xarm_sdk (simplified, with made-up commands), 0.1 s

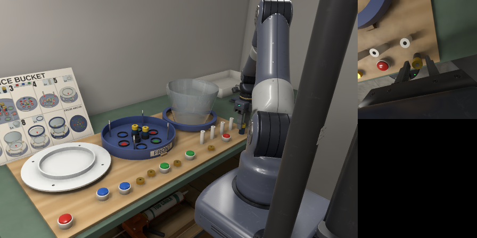R 370 -375 55, 0 1 -100, 0 -100 -1, 42. Base. Camera -206 607 583, 64 -64 -42, -69 -72 4
arm.set_servo_cartesian([370.0, -374.7, 54.9, -179.6, 0.3, 0.3])
arm.set_gripper_position(322)
base.move(0.0, 0.0, 0.0)

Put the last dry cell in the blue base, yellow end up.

arm.set_servo_cartesian([370.6, -374.2, 55.4, -179.6, 0.2, 0.3])
arm.set_gripper_position(12)
base.move(0.2, -0.2, 0.0)
